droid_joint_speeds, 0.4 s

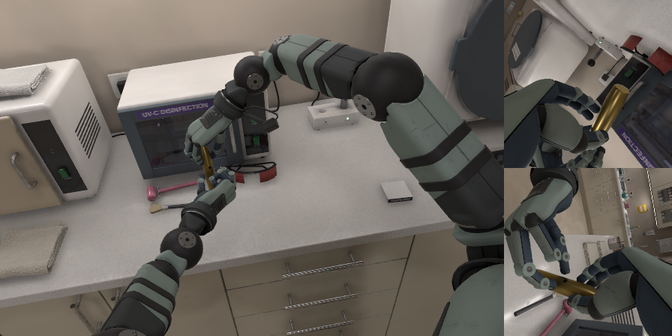R joints 139 -2 -26 65 -67 -24 -33, 623 -157 198, 33 -4 -94, 33 94 8, 16, tips 13 23 105, 18 52 105, 3 52 105, -10 45 102. L joints 116 6 38 83 -43 7 -150, 601 -144 164, 84 -54 1, 54 84 2, 22, tips 11 -20 104, 20 -55 105, 6 -55 106, -9 -36 47. Torso joints 679. Camera 150 226 642, 52 -57 -63, -79 -60 -10

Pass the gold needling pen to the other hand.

[0.18, -0.08, -0.23, 0.44, 0.14, 0.28, -0.17, 0.99, 0.000, 0.000, 0.000, 0.000, 0.000, 0.000, 0.000, 0.000, 0.000, 0.000, 0.000, 0.000, 0.45, 0.31, -0.13, 0.84, -0.08, 0.22, -0.20, 0.45, 0.002, 0.015, 0.000, -0.002, -0.023, 0.000, -0.002, -0.020, -0.003, 0.000, 0.006, 0.016, 0.000]
